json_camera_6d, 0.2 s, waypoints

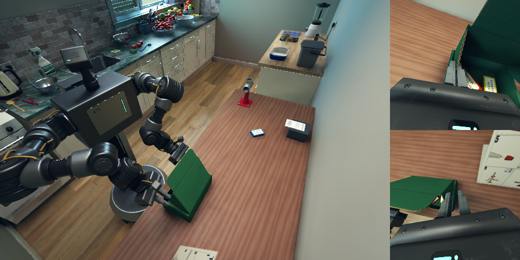R -110 267 686, 55 63 55, -17 73 -67, 16. L -7 178 917, 79 61 3, -45 61 -66, 2. Base. Camera 883, -4 -72 -69
{"right": {"position": [-0.110, 0.267, 0.686], "rotation": [0.817, -0.274, -0.507, -0.171, 0.725, -0.667], "gripper": 0.016}, "left": {"position": [-0.007, 0.178, 0.917], "rotation": [0.423, -0.502, -0.755, -0.447, 0.609, -0.655], "gripper": 0.002}, "base": [0.000, 0.000, 0.000]}

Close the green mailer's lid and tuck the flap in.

{"right": {"position": [-0.067, 0.248, 0.676], "rotation": [0.821, -0.447, -0.355, 0.124, 0.747, -0.654], "gripper": 0.048}, "left": {"position": [-0.007, 0.178, 0.918], "rotation": [0.427, -0.500, -0.753, -0.445, 0.609, -0.656], "gripper": 0.003}, "base": [0.000, 0.000, -0.001]}
